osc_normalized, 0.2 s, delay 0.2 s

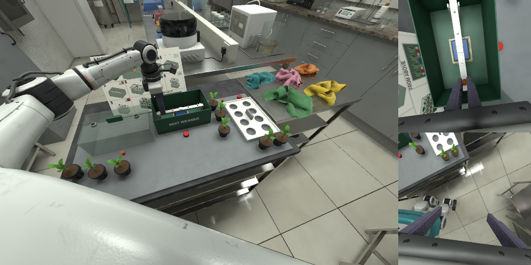R 273 -346 434, 0 0 -100, 0 -100 0, 128. L 564 329 89, 1 0 -100, -83 -55 0, 12. Base. Head 16 52. Camera 143 21 529, 60 17 -78, 28 -96 0

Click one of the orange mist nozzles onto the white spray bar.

[0.000, 0.000, 0.000, 0.000, 0.000, 0.000, -1.00, 0.000, 0.000, 0.000, 0.000, 0.000, 0.000, 0.58, 0.000, 0.000, 0.000, 0.000, 0.000]
